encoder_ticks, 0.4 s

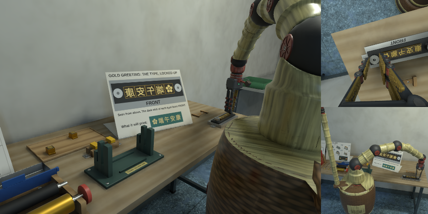R joints 71 60 17 48 0 54 -47, 296 -747 858, 1 -1 -100, 41 91 -1, 28. Torso joints 292. Base. Camera 95 528 1229, 44 -85 -30, -88 -48 6
2851,2728,2243,2598,2052,2660,1517,28,292,0,0,2048

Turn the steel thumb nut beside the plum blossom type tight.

2852,2730,2241,2597,2054,2668,2114,14,292,0,0,2048
